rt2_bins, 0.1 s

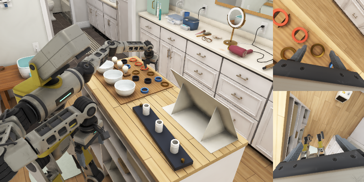R 359 -161 211, 0 0 -100, 0 -100 0, 110. L 191 821 59, 2 31 -95, 100 -6 0, 78. Base. Camera 772 -632 881, -36 75 -55, 90 44 0

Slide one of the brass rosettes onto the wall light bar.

0 128 128 128 128 128 128 0 129 128 121 128 128 128 75 128 128 128
